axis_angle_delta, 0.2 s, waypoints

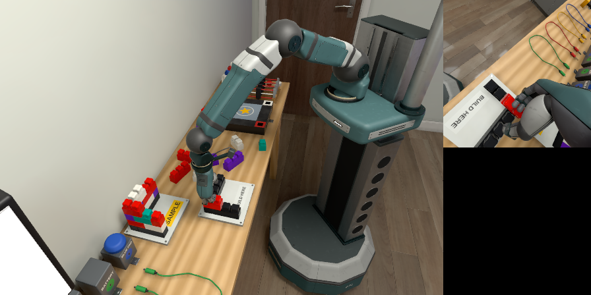R 602 85 111, -35 -48 -81, 49 64 -59, 35, tips 15 18 124, 21 68 124, 5 68 124. Base. Camera 765 744 845, -23 -74 -63, -94 34 -6

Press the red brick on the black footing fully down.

position: -0.1 -0.2 -1.0; rotation: -0.16 0.99 0.00 0.8; gripper: 5.3; thumb: 0.0 0.0 0.0; index: 0.0 1.9 0.2; middle: -0.1 1.8 0.4
base: 0.0 0.0 0.0
